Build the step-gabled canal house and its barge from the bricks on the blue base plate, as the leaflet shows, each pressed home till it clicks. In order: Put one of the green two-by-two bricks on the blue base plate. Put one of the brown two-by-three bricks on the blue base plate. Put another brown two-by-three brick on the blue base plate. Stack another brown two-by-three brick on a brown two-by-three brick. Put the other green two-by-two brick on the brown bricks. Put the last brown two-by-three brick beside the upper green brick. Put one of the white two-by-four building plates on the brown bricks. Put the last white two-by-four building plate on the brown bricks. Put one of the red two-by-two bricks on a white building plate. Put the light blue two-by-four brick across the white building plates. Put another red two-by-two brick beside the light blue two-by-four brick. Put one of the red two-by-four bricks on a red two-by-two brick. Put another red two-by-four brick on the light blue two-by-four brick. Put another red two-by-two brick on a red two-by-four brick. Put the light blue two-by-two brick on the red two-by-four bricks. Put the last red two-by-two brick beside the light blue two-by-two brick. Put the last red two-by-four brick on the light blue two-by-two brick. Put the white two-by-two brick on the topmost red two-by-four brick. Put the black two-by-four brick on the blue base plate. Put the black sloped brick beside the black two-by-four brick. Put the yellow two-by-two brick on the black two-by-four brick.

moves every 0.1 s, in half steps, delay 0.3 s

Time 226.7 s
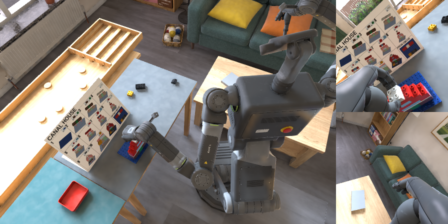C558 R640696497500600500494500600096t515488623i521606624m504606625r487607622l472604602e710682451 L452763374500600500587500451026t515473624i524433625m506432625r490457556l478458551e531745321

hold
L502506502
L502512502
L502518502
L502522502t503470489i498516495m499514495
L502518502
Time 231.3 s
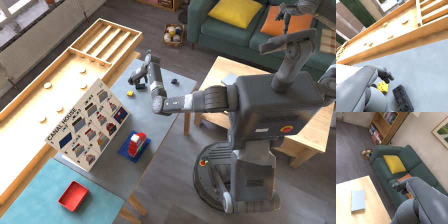C558 R640696498500600500494500600096t515488623i521606624m504606625r487607622l472604602e710682451 L445788485500600500600500508076t515499624i523408626m506408625r490460566l478461559e488745410

hold
L505498497
hold
hold
hold
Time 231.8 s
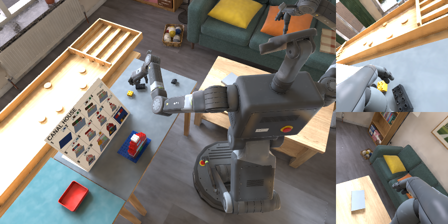C558 R640696498500600500494500600096t515488623i521606624m504606625r487607622l472604602e710682451 L445788485500600500600500508076t515499624i523408626m506408625r490460566l478461559e488745410

L498506498
L498518498
L498524498500498500500
L500524500
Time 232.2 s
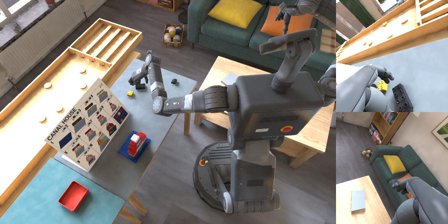C558 R640696498500600500494500600096t515488623i521606624m504606625r487607622l472604602e710682451 L446788485500600500600500508076t515499624i523408626m506408625r490460566l478461559e488745409

L500518500
L500512498
L500506498
L502500498
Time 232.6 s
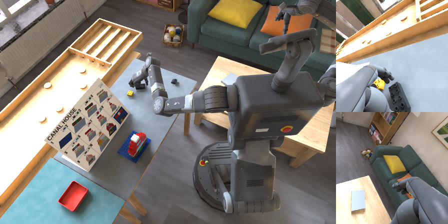C558 R640696498500600500494500600096t515488623i521606624m504606625r487607622l472604602e710682451 L445794485500600500600500509076t515499624i523408626m506408625r490460566l478461559e489746410

hold
hold
hold
hold
L500496498
